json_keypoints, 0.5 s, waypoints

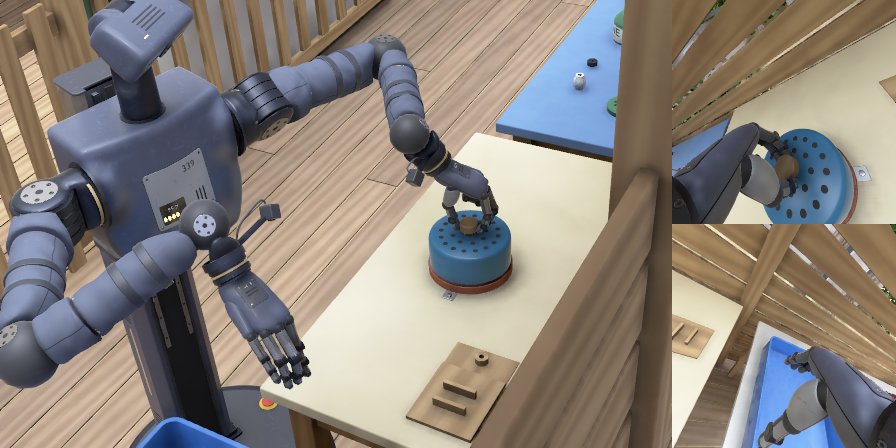R 534 -113 255, 0 0 -100, 100 0 0, 96, tips 15 -12 123, 21 106 124, 4 106 125, -13 107 122, -28 104 102. L 408 431 109, 0 0 -100, -77 -64 0, 27, tips 15 -25 124, 24 -67 125, 6 -67 125, -11 -43 56, -22 -41 51. Base. Camera 1453 -654 1290, -64 47 -61, 65 75 -11
{"right": {"points": [534.1, -113.4, 375.2, 476.1, -113.4, 255.2, 592.1, -113.4, 255.2], "thumb": [15.0, -12.0, 123.1], "index": [21.1, 105.6, 124.2], "middle": [4.0, 106.3, 125.3], "ring": [-12.5, 106.7, 121.6], "little": [-28.1, 104.4, 102.2]}, "left": {"points": [408.2, 430.9, 228.5, 389.8, 416.0, 108.6, 426.1, 445.9, 108.5], "thumb": [15.4, -25.2, 124.0], "index": [23.5, -67.2, 125.2], "middle": [6.3, -67.3, 124.6], "ring": [-10.5, -43.1, 55.7], "little": [-22.0, -41.4, 51.0]}, "base": [0.0, 0.0, 0.000]}

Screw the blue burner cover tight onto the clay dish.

{"right": {"points": [533.6, -112.9, 375.3, 475.6, -112.9, 255.3, 591.6, -113.0, 255.3]}, "left": {"points": [408.2, 430.6, 226.5, 391.9, 433.3, 106.6, 424.0, 428.6, 106.5], "thumb": [18.2, -57.9, 111.3], "index": [21.2, -49.1, 119.2], "middle": [5.2, -51.5, 117.9], "ring": [-10.7, -43.4, 55.5], "little": [-21.4, -41.1, 51.5]}, "base": [-0.1, 0.0, 0.000]}
